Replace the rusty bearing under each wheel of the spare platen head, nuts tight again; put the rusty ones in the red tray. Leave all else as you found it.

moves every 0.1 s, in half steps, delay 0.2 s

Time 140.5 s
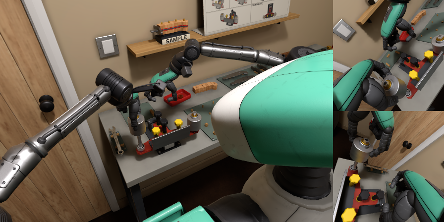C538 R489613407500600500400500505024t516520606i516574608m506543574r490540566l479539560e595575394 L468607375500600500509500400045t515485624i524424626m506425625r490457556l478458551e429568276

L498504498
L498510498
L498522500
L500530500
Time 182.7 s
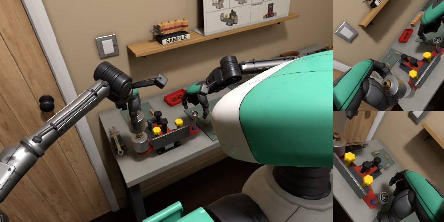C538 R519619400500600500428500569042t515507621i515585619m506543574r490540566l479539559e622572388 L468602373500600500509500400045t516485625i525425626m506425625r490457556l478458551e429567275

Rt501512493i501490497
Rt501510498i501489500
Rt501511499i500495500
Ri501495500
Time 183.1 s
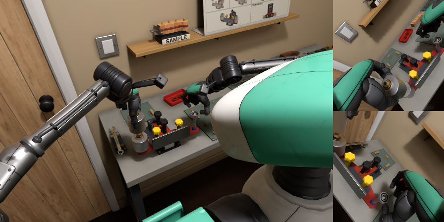C538 R519619400500600500428500569025t516518607i517572608m506543574r490540566l479539559e622572388 L468602373500600500509500400045t516485625i525425626m506425625r490457556l478458551e429567275

Rt501505500
Rt500496500i501497499
Rt500501498i501490496m500500498r500500498l500500499
Rt500501500i500499500m501500500r500501500l501500500
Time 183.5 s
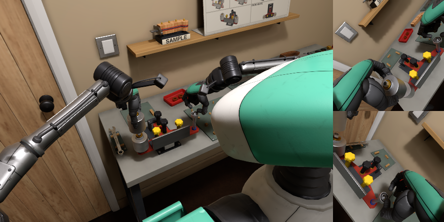C538 R519619400500600500428500569010t517529606i518565608m506543574r490540566l479539559e622572388 L468602373500600500509500400045t516485625i525425626m506425625r490457556l478458551e429567275

Rt500503500m500500501r500500501l500500501
Rt500504499i500497500m500501500r500500499l500500499
Rt500500501i500500501m500500501r500499500l500501500
Rt500502500i500498500l501500500
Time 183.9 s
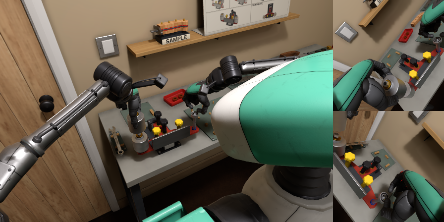C538 R519619400500600500428500569008t517530606i518562607m506543574r490540566l479539560e622572388 L468602373500600500509500400045t516485625i525425626m506425625r490457556l478458551e429567275

Rt500501501i500502501m500500501r500500501l500500501
hold
hold
R500508498
R502514498
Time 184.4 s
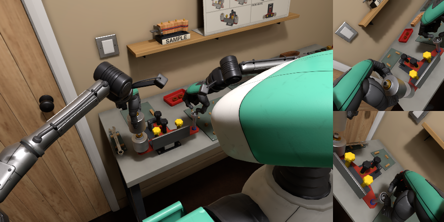C538 R519619400500600500428500569005t517533606i518561608m506543574r490540566l478539560e622572388 L468602373500600500509500400045t516485625i525425626m506425625r490457556l478458551e429567275

R502518498
R500516498
R500516498
R500516498
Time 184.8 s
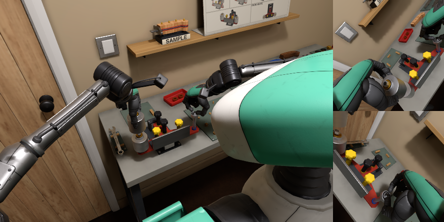C538 R519623400500600500428500569005t517533606i518561608m506543574r490540566l478539560e622574389 L468602373500600500509500400045t516485625i525425626m506425625r490457556l478458551e429567275

R502522500
R502526500i499500501
R502530500t501499502
R502534500
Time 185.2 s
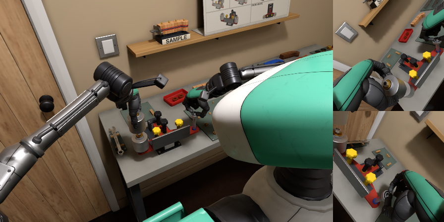C538 R519624400499600501428498569004t517534605i518561606m506543574r490540566l478539560e623574389 L469602372500600500509500400045t516485625i525425626m506425625r490457556l478458551e429567275

R502538500t501498503
R502542500t501497503i499502503
R502546500t501497504i499502504
R502546500
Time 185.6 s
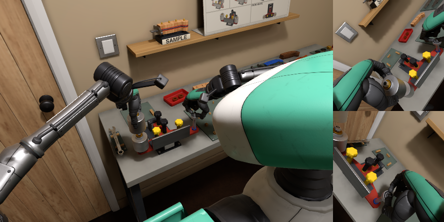C538 R519626400498600501428498569003t517534604i518560605m506543574r490540566l478539560e622575389 L469602372500600500509500400045t516485625i525425626m506425625r490457556l478458551e429567275

R502546500t501500502i500501502m500500499r500500499
R502546500t501503500i500498500m500500497r500500497l501500498e494506503
R502546500t501506499i500496499
R502546500i500496500m500500497r500500497l501500497
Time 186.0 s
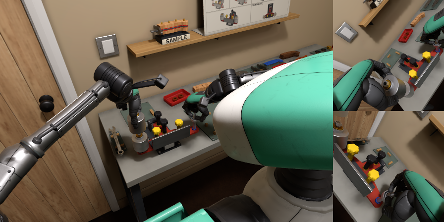C538 R519630400498600501428498569003t517535604i519560605m506544573r490540565l479539559e622576389 L469602372500600500509500400045t516485625i525425626m506425625r490457556l478458551e429567275

R502550502m500500497r500500497
R500554502m500500497r500500497l501500497
R500556502m500500497r500500497
R497500506500500500500
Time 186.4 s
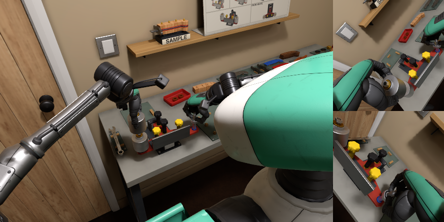C538 R519631400497600502428497569002t517535603i519559603m506544568r490540562l479539556e623577389 L469602372500600500509500400045t516485625i525425626m506425625r490457556l478458551e429567275

Rm500500498r500501497l500500498
Rt501505499i501496500m500500497l500500498
Rt501507497i500497499
Rt501508497i500496499r500501498l500501499
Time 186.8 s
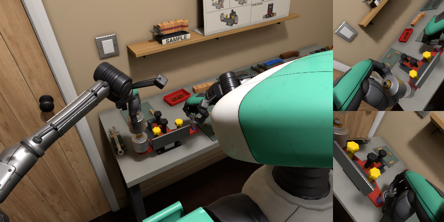C538 R518631401497600501428497569002t517535605i519558605m506545565r490540559l479539554e623577389 L468602373500600500509500400045t516485625i525425626m506425625r490457556l478458551e429567275

R498504500t501503500i500500501m500501498r500501498l500501498 Lt502457485
R498508500498500498500t500499501i499502502m500500501r499502500l500501500
R498510500m500499505r499500503l500500503
R500514500m500498507r500499505l500500504
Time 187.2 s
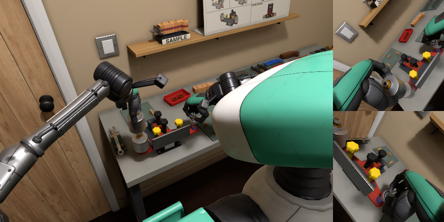C538 R519631401497600501428497569002t517535605i519558606m506545563r490542556l479540552e623577389 L469602373500600500509500400045t514484624i525425626m506424625r490457556l478458551e429567275

R500518500m500499506r500499505l500499504
R500520500
R500524500m500500505r500500503l501499502
R500528498499500496500
